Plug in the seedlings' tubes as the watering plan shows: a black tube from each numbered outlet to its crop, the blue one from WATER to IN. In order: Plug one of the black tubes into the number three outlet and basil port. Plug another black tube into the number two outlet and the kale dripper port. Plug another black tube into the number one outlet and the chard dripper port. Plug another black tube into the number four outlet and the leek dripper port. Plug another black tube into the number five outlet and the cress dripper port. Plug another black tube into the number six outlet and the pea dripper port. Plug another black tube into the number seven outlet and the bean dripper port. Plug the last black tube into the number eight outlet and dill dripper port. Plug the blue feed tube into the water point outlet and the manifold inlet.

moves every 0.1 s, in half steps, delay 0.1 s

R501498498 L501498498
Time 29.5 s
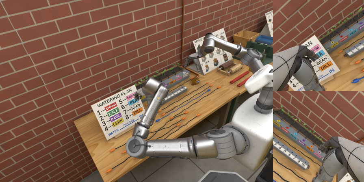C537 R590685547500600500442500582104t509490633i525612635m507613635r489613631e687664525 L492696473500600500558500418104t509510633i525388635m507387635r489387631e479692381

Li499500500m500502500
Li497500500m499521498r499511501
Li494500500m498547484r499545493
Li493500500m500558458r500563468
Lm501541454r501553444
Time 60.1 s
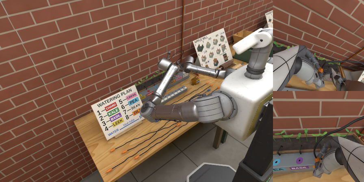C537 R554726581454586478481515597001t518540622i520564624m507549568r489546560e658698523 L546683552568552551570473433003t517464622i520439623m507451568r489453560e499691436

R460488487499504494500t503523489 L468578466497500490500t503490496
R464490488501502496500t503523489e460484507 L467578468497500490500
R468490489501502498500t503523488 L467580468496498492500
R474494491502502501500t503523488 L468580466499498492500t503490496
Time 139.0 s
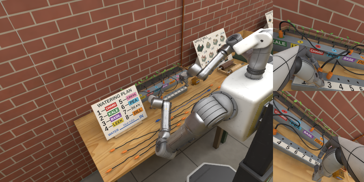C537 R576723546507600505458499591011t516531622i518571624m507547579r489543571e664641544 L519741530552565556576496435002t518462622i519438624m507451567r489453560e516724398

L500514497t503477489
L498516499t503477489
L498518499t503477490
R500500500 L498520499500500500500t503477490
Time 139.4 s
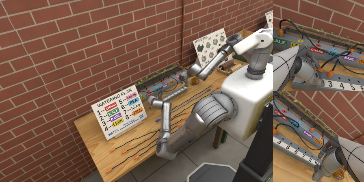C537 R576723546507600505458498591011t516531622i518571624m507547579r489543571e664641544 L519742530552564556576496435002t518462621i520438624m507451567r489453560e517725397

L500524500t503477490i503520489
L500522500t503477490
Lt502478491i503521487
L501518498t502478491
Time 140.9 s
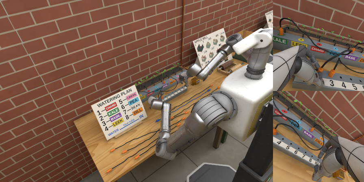C537 R576723546507600505458499591011t516531622i518571624m507547579r489543571e664641544 L519743530552564556576496435004t517464621i520437623m507451567r489453560e516724397

L503498500t500501500i500499500
Lt499503500i500497500
Lt499506501i499493500m500501504r500501502
Li498493500m500502507r500501506
Lt499502501m500502508r500501506
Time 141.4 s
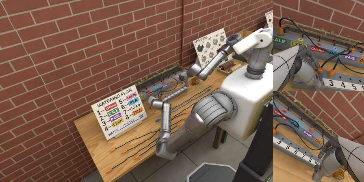C537 R576723546507600505458499591011t516531622i518571624m507547579r489543571e664641544 L519743530552564556576496435012t516469622i519431623m507453571r489454563e516724397

Li499499500m500501508r500501504
L500494497t500499500r501503506
L500488497m500499504r501502507
L496480495r500501506
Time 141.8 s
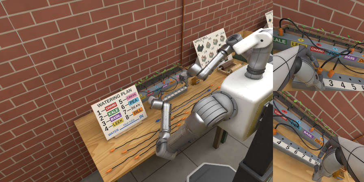C537 R576723546507600505458499591011t516531622i518571624m507547579r489543571e664641544 L519743530552564556576496435012t516469622i518429623m507454579r489457569e516724397

L494476491r500499501
L489470482
L486468472
L483472462
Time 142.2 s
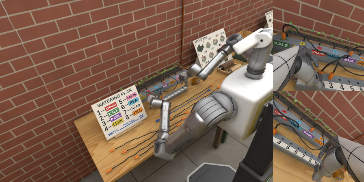C537 R576723546507600505458499591011t516531622i518571624m507547579r489543571e664641544 L517737527552564556576496435012t516469622i518429623m507453580r490456572e513723394

L485480454
L495494446
L510508443
L527524440
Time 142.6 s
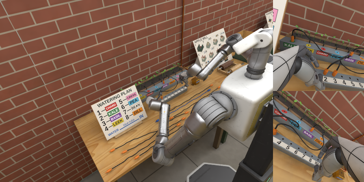C537 R576723546507600505458499591011t516531622i518571624m507547579r489543571e664641544 L516735516552564556576496435012t516469622i518429623m507453580r490456572e512723384

L542534441
L555542444e544522445
L561546446
L556542452
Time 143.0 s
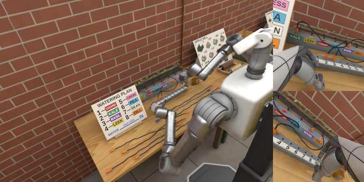C537 R576723546507600505458499591011t516531622i518571624m507547579r489543571e664641544 L526744504552564556576496435012t516469622i518429623m507453580r490456572e521728371

L546534462
L533524472
L522516481
L510508490
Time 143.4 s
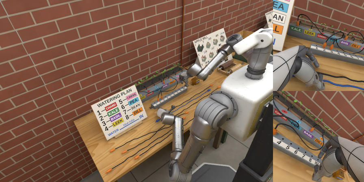C537 R576723546507600505458499591011t516531622i518571624m507547579r489543571e664641544 L534749497551564557576496435012t516469622i518429623m507453580r490456572e530731365

hold
hold
Lr499500500
hold
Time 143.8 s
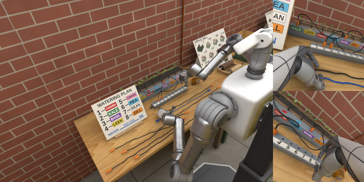C537 R576723546507600505458499591011t516531622i518571624m507547579r489543571e664642544 L534749497551565556576496435012t516469622i518429623m507453580r489456571e530731364

R504496498 L502502497500500500500
R508494499 L503500492498502503500
R516490499501500498500 L503496482494504508500
R523488500e513486500 L502492474490504513500r501501500
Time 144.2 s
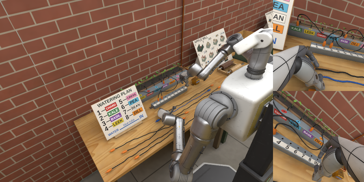C537 R577723546507600505458499591011t516531622i518571624m507547579r489543571e665641544 L534750496550567555575497434012t516469622i518429623m507453580r488456571e530731364

R530486500501500498500e521482498 L504488465486506519500r501500500e472486491
R537484500502500497500e530482497 L504486458484508525500e463486492
R546484502504498495500e537482498 L504486455481510528500
R552486507502498494500 L505484454481510528500
